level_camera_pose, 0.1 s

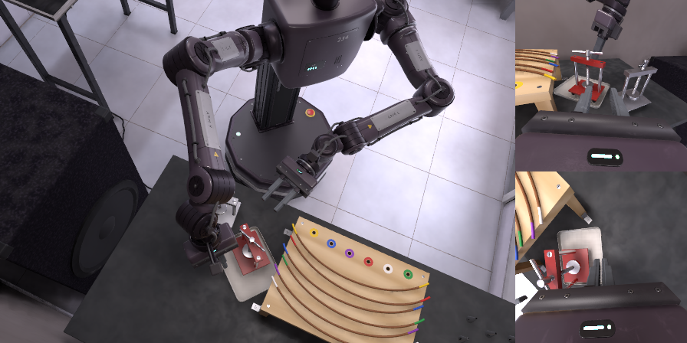R -22 962 205, 23 94 -24, -89 10 -45, 3. L 105 971 372, -69 19 -70, -72 0 70, 33. Camera 1074, 6 90 43, 100 -7 0
R494741301523594476411510455003 L526743343431519430428500570033

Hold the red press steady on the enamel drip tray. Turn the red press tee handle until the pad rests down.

R496733304521595478410510459000 L524743340
